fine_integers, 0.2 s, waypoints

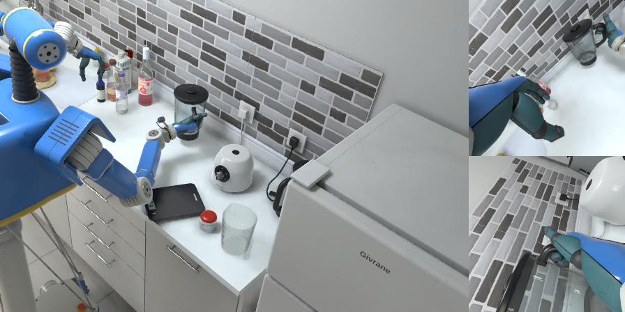R 735 -60 216, 81 43 40, 53 -82 -20, 0, tips 61 98 79, 22 48 71, 5 51 70. L 467 270 313, 0 -1 -100, -100 0 0, 63, tips 15 -7 124, 21 -86 126, 4 -86 125. Base. Camera -523 -1219 1292, 64 47 -60, 66 -74 12
73531,-5955,21590,-14457,-1950,-21029,0,6127,9754,7894,2204,4755,7142,501,5104,7014,46725,26965,31305,22190,-22136,8,6324,1534,-747,12418,2123,-8583,12557,426,-8559,12550,0,0,0

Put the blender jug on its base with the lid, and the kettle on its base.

73225,-7202,22738,-14352,-1869,-21056,0,6145,9757,7873,2236,4946,7082,502,5086,6985,46594,26970,31376,22199,-22145,25,6273,1538,-746,12421,2127,-8564,12558,441,-8597,12545,-15,-2,0
